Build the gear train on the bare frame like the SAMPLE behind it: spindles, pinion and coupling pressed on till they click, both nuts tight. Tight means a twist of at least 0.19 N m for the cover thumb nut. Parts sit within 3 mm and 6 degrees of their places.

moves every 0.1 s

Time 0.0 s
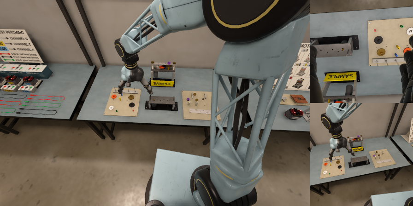C555 R473648376500600500402500518152t500408676i530590678m500590678r470590678e537514305

hold
B505500500
B519500500
B534500500
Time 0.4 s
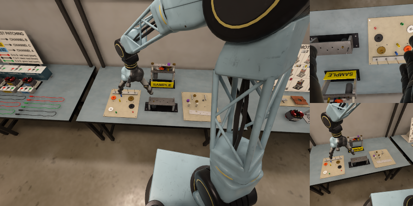C555 R473647377500600500402500518152t500408676i530590678m500590678r470590678e537514304

B542500500
B540500500
B529500500
B514500500
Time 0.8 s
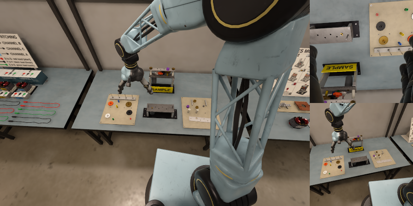C555 R473648376500600499402500518152t500408676i530590678m500590678r470590678e536514303

hold
hold
hold
hold
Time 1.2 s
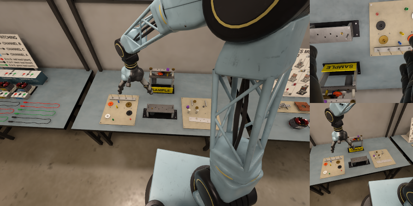C555 R473648376500600500402500518152t500408676i530590678m500590678r470590678e537514304

Ri500502499r500502499
R500499499i500511495r500511495
Ri500517491r500517491
Ri500523487r500523487
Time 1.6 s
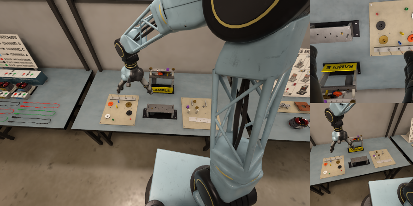C555 R473648376500600500402500518152t500408676i530602673m500590678r470602673e537514305

Ri500521487r500521487
Ri500519487r500519487
Ri500512491r500512491
hold
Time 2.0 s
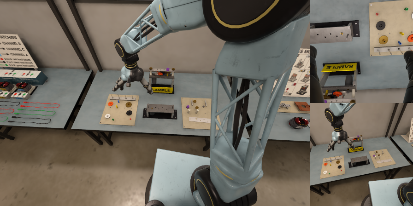C555 R473648376500600500402500518152t500407676i530624658m500590678r470624658e537514305

hold
R491500507500503500500
R480500515500507500500
R472505521500512500500
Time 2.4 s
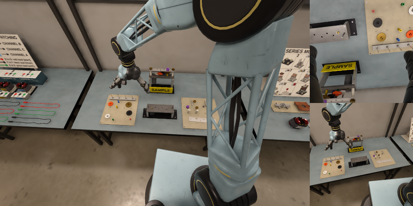C555 R468648381500600499403500525152t500407676i530624658m500590678r470624658e534516308

R471511522500515501500
R471513522501517501500
R473513521501518501500t500502500m500499500
R473514519501518501500t500505500m500495500
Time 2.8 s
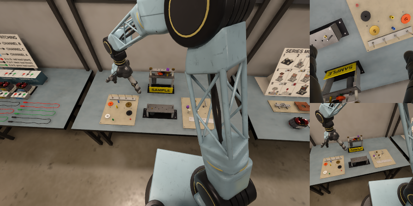C555 R455654390500600499413500550152t500409676i530624658m500590678r470624658e525524317

R475514519501518501500t500508500m500492500
R476513518501518501500t500510500m500490500
R477513518502517501500t500511499m500490499
R478514517502517501500t500509499m500489499
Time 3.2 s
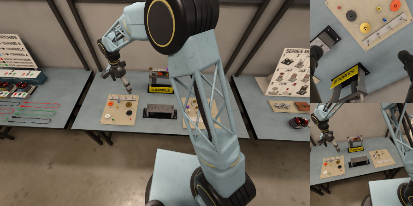C555 R445660398499600501430499571133t500420676i530624658m500577678r470624658e515532324

R478514516501518502500t500507500m500489500
R478515517501518501500t500506500m500489500
R477515517502518501500t500506500m500489500
R477515517502517501500t500507500m500489500
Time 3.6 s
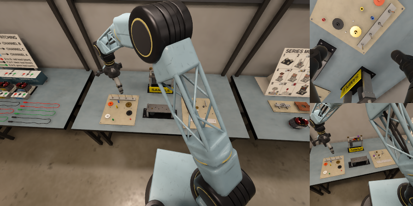C555 R435666406499600502452498588113t500428676i530624658m500564678r470624658e505541328

R478515517502517501500t500508500m500489500
R478517517501518501500t500508499m500488500
R477518517501518501500t500509500m500488500
R476519518502517500500t500509500m500495500
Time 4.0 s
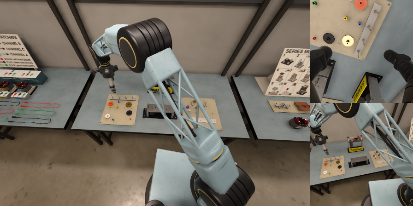C555 R425674413499600503478497597091t500436676i530624658m500550678r470624658e495552333

R476521518502517500500t500509500m500495500
R475524518502517501500t500509500m500496499
R476526518501516501500t500509500
R481526514501511501500t500509500
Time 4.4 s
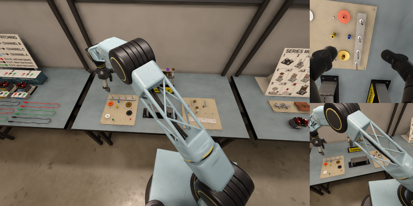C555 R414684421500600504502496600077t500446676i530624658m500546677r470624658e484568337

R488523510501506500500t500501500m500494499
R495513504t500510499i500498502m500481496r500498502
R499503501t500502500i500501499m500501500r500501499
Rm500502501
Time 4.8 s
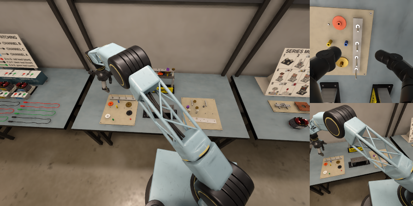C555 R412689423501600505506495600063t500452676i530623659m500538676r470623659e481575339

Rt500501499m500511502
R500502500t500502497m500503497
R497512499t500505492m500498491
R494524498t500508488m500493487
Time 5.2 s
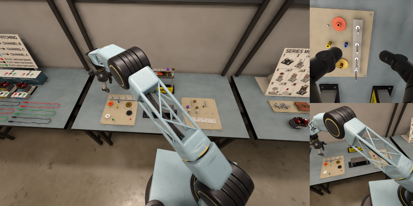C555 R411693423500600505505495600063t500455672i530623658m500541671r470623658e480576339

R492538498t500510485m500491487
R493545499501500501500t500511488m500490491
R496540499m500490495
R499529499m500490499
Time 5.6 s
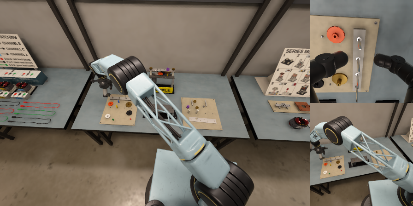C555 R408710422500600505506495600039t500467658i530623658m500529660r470623658e477587341

R500515500t500503500m500490500
Rt500503501m500495500
R501499500t500505502m500494500
Rt500506501m500495500
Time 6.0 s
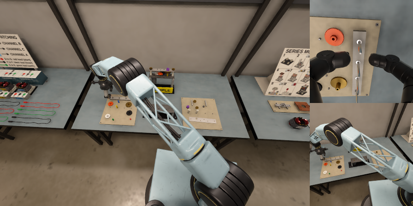C555 R408712422500600506506494600027t500471658i530623658m500521660r470623658e476589342

hold
R501506500t500504500
R501515500500500499500t500504500
R501519500t500504500
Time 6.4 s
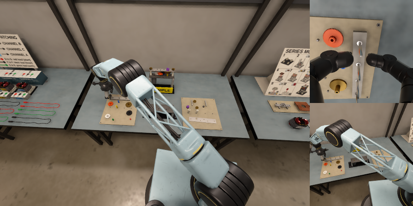C555 R409717422501600505505495600019t500475658i530623658m500518660r470623658e476591342

R500516500t500505500
R501509500t500505500m500496500
R501505499t500505500m500495500
R500502500t500505499m500495499
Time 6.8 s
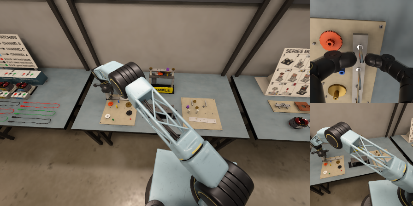C555 R409721422501600505506494600011t500481659i530623658m500514660r470623658e475595343

Rt500505499m500494499
Rt500504499m500495500
Rt500504500m500495500
Rt500500499m500498499
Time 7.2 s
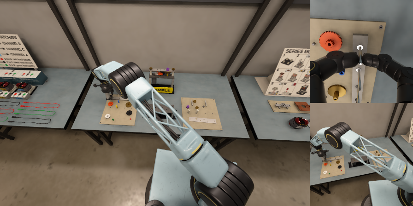C555 R409721422501600506506494600003t500484658i530623658m500510661r470623658e475595343

R501491500499500500500t500505496i500499501m500490493r500499501
R502480499t500510493i500495504m500483488r500495504
R512470496t500514491i500491507m500479485r500491507
R525466491i500491507m500480487r500491507
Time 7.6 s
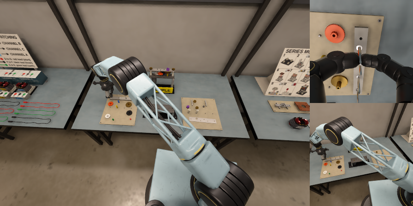C555 R412711421501600505505495600000t500485657i530617664m500508658r470617664e477588342

R536466488t500515492i500492506m500478486r500492506
R543472485t500516490i500492505m500475483r500492505
R546478483t500517490i500492505m500474482r500492505
R547482483t500517489i500492505m500474481r500492505
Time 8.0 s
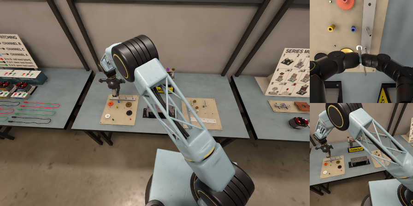C555 R431700415500600506506494600000t500486657i530607670m500508659r470607670e487566338

R548484483t500518489i500492505m500473481r500492505
R549486483i500492504r500492504
R550488483
R550489482
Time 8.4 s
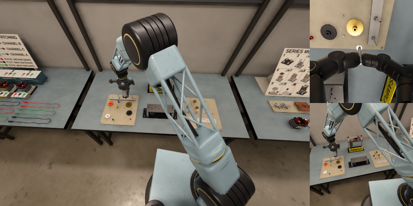C555 R452695407500600506505494600000t500486657i530599675m500508659r470599675e498549333

R550490482498500499500i500496502m500472480r500496502
R549492482
R550493483
R550494482
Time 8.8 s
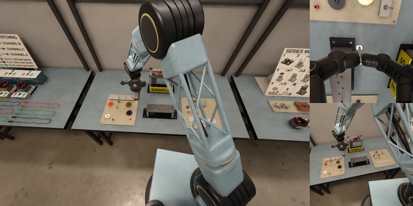C555 R474691399500600504505496600000t500486658i530595676m500508660r470595676e511538329

R550495482
R550496482
R550497483
R550498482499500500500
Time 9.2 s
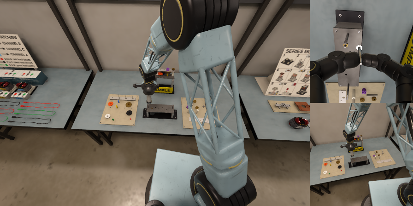C555 R495690391500600504505496600000t500486658i530595676m500508660r470595676e522530325

R551499482
R551501482
R549504483
R548509483
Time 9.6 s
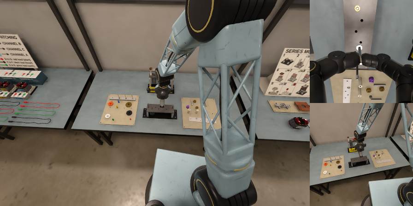C555 R517691384500600504505496600000t500486658i530595676m500508660r470595676e534524322

R536514487499501499500
R520519493
R507515498
R502507499
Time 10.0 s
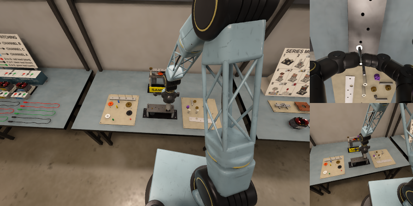C555 R525697381500600503506497600000t500486658i530595676m500508660r470595676e539526325

hold
hold
R498505503502500501500
R497510504503500502500
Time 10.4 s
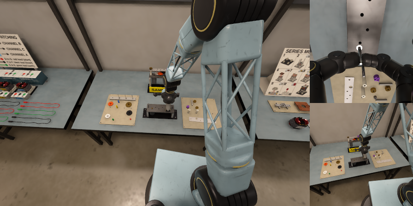C555 R525699381500600505506495600000t500486658i530595676m500508660r470595676e538527326

R499510502
R500508501
R500508500
R500508500501500500500
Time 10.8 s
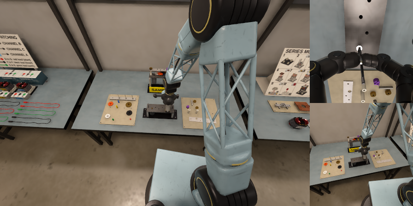C555 R524702382499600506506494600000t500486657i530595676m500508659r470595676e538529330

R500508500
R500509500
R500508500
hold
hold
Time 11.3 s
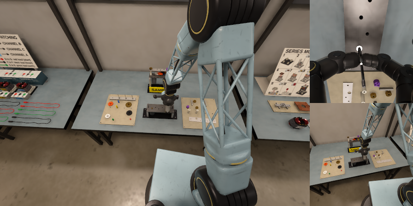C555 R524704382499600506506494600000t500486657i530595676m500509659r470595676e537530331

R501503500
R501501500t500513492m500478486
R501499500t500505498m500492496
R501498500t500499500m500499500
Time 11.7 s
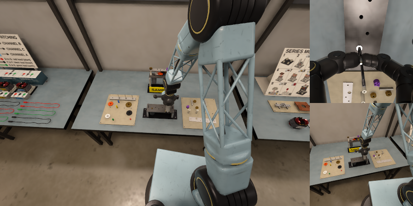C555 R525704382499600506506494600000t500486657i530595676m500508660r470595676e538530330

Rm500501500
Rt500499499
Rt500499499m500500499
Rt500497499m500502499
Rt500493500i500510495m500508499r500510495
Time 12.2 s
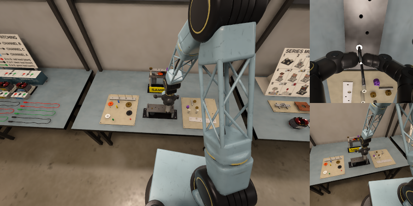C555 R525703382499600506506494600005t500483657i530595676m500511660r470595676e538529330

R500494500t500493500i500517491m500510499r500517491
R500484500t500496500i500522486m500507500r500522486
R493478502t500500501i500519487m500502501r500519487
R481477507t500502500i500513489r500513490
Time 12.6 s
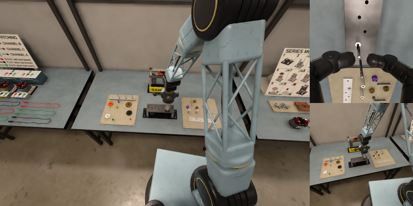C555 R522696383499600507506493600017t500478658i530618663m500519660r470618663e538526326

R468483513i500508493r500508493
R458490517t500501500i500504496r500504496
R453495519i500503498r500502498
R451498519r500505496
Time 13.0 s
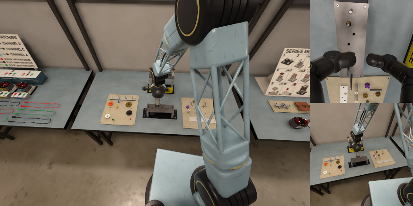C555 R504692390499600506506494600015t500479658i530625657m500518660r470620661e529527324

R451501519r500505496
R452502519500499500500
R453503519
R452504518500500500500
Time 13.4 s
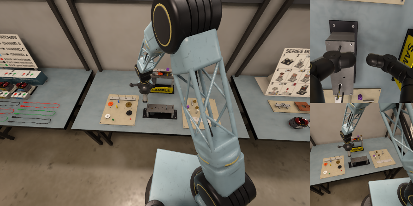C555 R483693398500600505505495600015t500479658i530625657m500518660r470624658e518534328

R452505518
R452506519
R453507519
R453507519
